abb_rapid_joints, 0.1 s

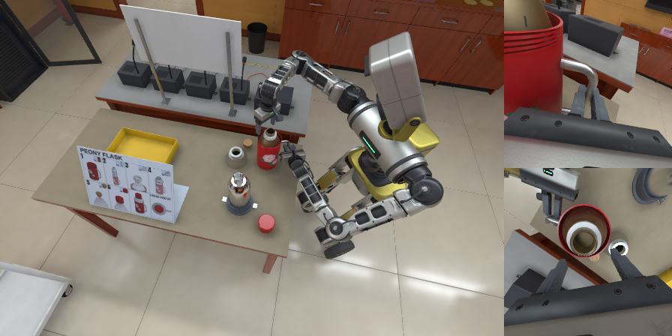R joints 95 71 -83 116 96 -100 -68, 380 -312 254, 1 -1 -100, 92 39 1, 80. L joints 51 1 -93 88 -101 18 -30, 269 -274 110, -14 -93 -34, -99 15 0, 12. Torso joints 365. Base. Camera 702 365 1089, -19 -50 -85, -94 33 2
T_ROB_R: MoveAbsJ [94.9,71.2,-82.9,115.5,95.9,-99.7,-68.2], vmax, fine, tool0;
T_ROB_R: g_MoveTo 80.2;
T_ROB_L: MoveAbsJ [51.3,0.7,-92.6,88.2,-100.6,18.3,-30.1], vmax, fine, tool0;
T_ROB_L: g_MoveTo 11.7;
Set_torso [364.8];
Set_base [0.0,0.0,0.0];

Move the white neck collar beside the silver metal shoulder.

T_ROB_R: MoveAbsJ [96.7,68.7,-81.3,117.8,99.2,-102.1,-57.8], vmax, fine, tool0;
T_ROB_L: MoveAbsJ [51.3,0.7,-92.6,88.2,-101.1,18.4,-29.6], vmax, fine, tool0;
T_ROB_L: g_MoveTo 0.0;
